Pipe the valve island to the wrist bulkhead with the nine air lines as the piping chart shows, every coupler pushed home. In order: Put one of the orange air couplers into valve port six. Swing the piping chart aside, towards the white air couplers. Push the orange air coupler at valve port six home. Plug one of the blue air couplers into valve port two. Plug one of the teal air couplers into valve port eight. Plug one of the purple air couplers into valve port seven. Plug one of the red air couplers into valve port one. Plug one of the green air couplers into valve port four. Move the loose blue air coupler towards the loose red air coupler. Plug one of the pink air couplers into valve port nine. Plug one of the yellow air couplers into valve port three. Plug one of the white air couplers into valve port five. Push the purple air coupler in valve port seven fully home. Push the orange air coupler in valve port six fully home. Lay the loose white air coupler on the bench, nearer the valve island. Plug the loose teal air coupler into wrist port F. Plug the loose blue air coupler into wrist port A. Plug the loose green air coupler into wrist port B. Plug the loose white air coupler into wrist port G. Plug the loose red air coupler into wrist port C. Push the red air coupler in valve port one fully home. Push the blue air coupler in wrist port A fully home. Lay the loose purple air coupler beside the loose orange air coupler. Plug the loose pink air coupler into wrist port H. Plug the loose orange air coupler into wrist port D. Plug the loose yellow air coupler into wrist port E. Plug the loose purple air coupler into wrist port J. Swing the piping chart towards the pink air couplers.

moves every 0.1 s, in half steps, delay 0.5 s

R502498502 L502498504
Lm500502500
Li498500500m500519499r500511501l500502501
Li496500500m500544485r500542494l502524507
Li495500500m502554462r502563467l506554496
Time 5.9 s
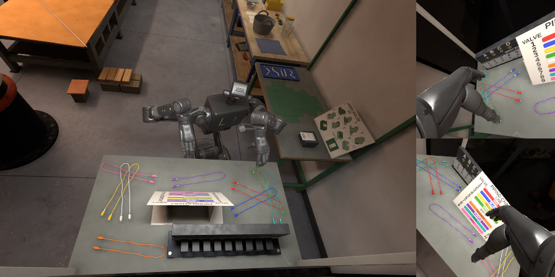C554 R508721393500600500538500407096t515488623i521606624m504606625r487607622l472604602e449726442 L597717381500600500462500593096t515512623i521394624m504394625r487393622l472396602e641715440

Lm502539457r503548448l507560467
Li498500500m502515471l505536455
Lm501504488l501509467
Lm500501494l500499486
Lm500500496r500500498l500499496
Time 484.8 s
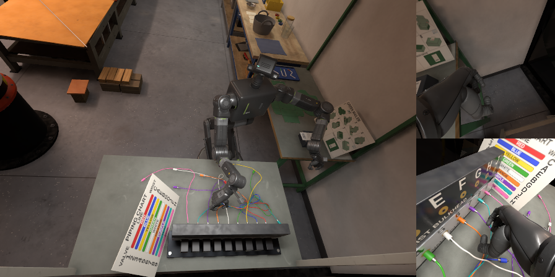C554 R561775324521593470405513473014t517527606i517568608m506543574r490540565l479538559e561768412 L727775398493593464402488486014t517473606i517432608m506456574r490459566l479461560e734713484

hold
R498498501
hold
hold
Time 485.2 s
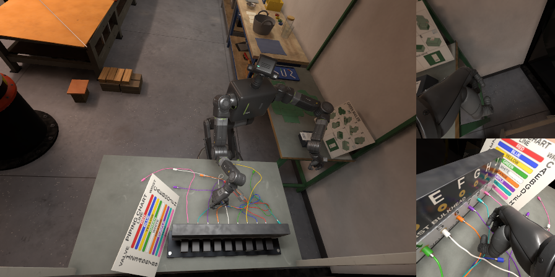C554 R561774326521593471405512471014t517527607i517568608m506543574r490540566l479538559e560769413 L727775398493593464402488486014t517473606i517432608m506456574r490459566l479461560e734713484

hold
B502500496
B507499484
B515497466
B522495450
B527493438
B528493433
B529493433
B526494439
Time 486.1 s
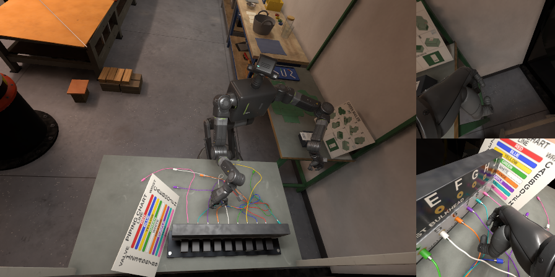C554 R558774326520593470405512473014t517527607i517568608m506543574r490540566l479538559e559769412 L726774395493593464401488488014t517473606i517432608m506456574r490459566l479461560e734713480

B522495449
B515497464
B507498483
hold
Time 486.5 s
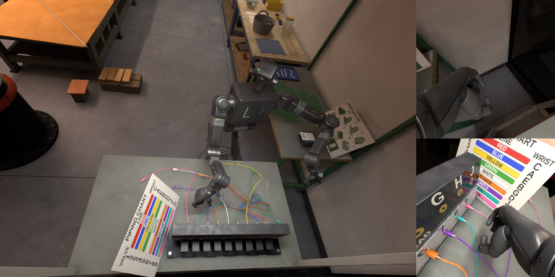C554 R532774324515593467401512489014t517527607i517568608m506543574r490540566l479538559e547769410 L709775365487593466401488505014t517473606i517432608m506456574r490459566l479461560e731713448

hold
hold
hold
hold
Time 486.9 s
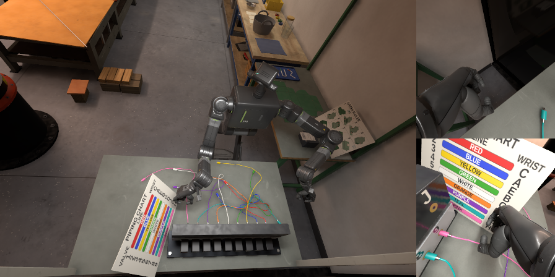C554 R508774328510593465401512504014t517527607i517568608m506543574r490540566l479538559e536769411 L689775341482593469403488519014t517473606i517432608m506456574r490459566l479461560e724713420

hold
hold
hold
hold
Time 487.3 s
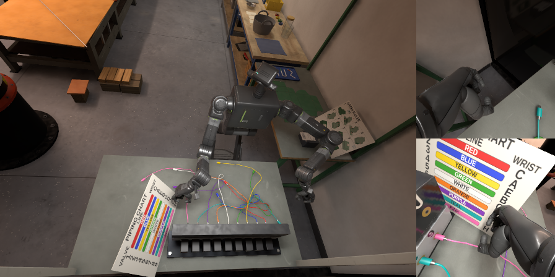C554 R507774329510593465401512504014t517527607i517568608m506543574r490540566l479538559e536769411 L689774342482593468403488520014t517473606i517432608m506456574r490459566l479461560e724713419

hold
R498488501500490500500
R498478501500478500500
R497466502498466501500
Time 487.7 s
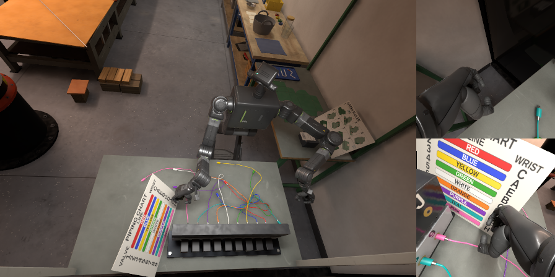C554 R507774328510593465401512505014t517527607i517568608m506543574r490540566l479538559e536769411 L688775341482593469403488520014t517473606i517432608m506456574r490459566l479461560e724713419

R498462501498460501500
R498458501500458500500
R497456500500458500500
R497456500500458500500
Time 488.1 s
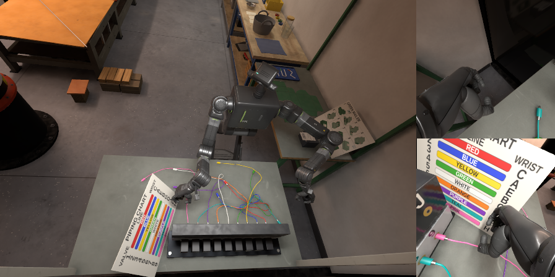C554 R508774328511593465401512503014t517527607i517568608m506543574r490540566l479538559e536769411 L689775341482593468403488520014t517473606i517432608m506456574r490459566l479461560e724713419

R497458500498458501500
R497460502498458501500
R497458502498458501500
R498460504498458501500
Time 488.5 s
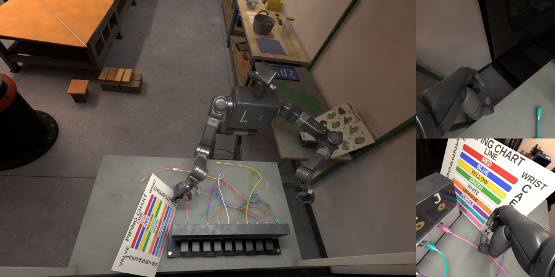C554 R508767328518593469403511478014t517527607i517568608m506543574r490540566l479538559e531768411 L688775341482593468403488520014t517473606i517432608m506456574r490459566l479461560e724713419

R498464507500458500500
R497468510499458498500
R497468512499458498500
R498472514497458500500
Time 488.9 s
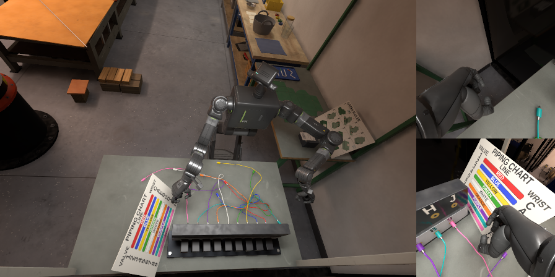C554 R508759328526593475413511451014t517527607i517568608m506543574r490540566l479538559e526765410 L689775341482593468403488520014t517473606i517432608m506456574r490459566l479461560e724713419

R498474517498458501500
R498476520498458501500
R495478522500458500500
R496482524499456498500
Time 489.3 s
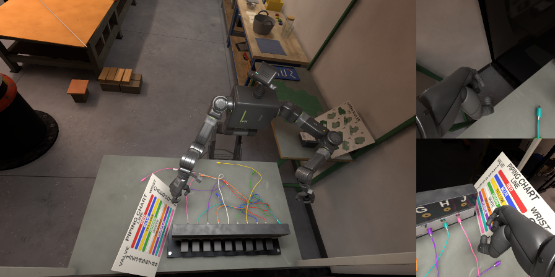C554 R507752329531593483431510429014t517527607i517568608m506543574r490540566l479538559e521761409 L688775341482593468403488520014t517473606i517432608m506456574r490459566l479461560e724713419

R497484525499456498500e462482510
R497486528497458500500e448482521
R496488531498458501500e438480531
R496490534499458498500e439478533
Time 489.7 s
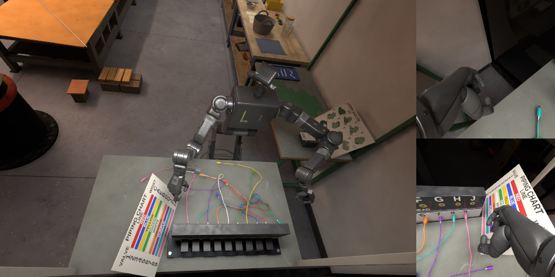C554 R507747333534594492454509412014t517527607i517568608m506543574r490540566l479538559e516758409 L688775341482593468403488520014t517473606i517432608m506456574r490459566l479461560e724713419

R495492535499458498500e442476533
R496494537499458498500e445476536
R497496538499458498500e447474537
R498496540499458498500e452472536
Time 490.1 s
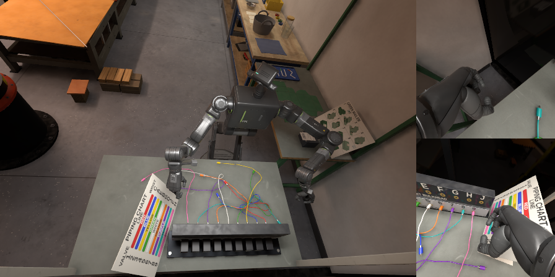C554 R506744337535593501482508402014t517527607i517568608m506543574r490540566l479538559e509755411 L688775341482593469403488520014t517473606i517432608m506456574r490459566l479461560e724713419

R497498541499458498500e455470533
R497498541499458498500e457468532
R496498539499458498500e460466530
R498496540499458498500e464464526
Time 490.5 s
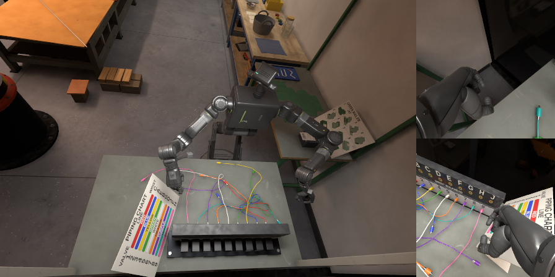C554 R505743344534594511510507401014t517527607i517568608m506543574r490540566l479538559e497750417 L688775341482593468403488520014t517473606i517432608m506456574r490459566l479461560e724713419

R498496540500458500500e470462524
R497498541500458500500e472462522
R497498541499458498500e475464520
R498498542499458498500e478466517
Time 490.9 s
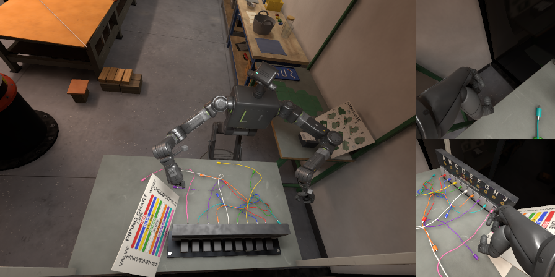C554 R505743352530594519539507408014t517527607i517568608m506543574r490540566l479538559e488744424 L688775341482593468403488520014t517473606i517432608m506456574r490459566l479461560e724713419

R498496542499458498500e481466515
R497496541502458499500e484466512
R498496540502458499500e487468510
R500496541499458498500e487470510
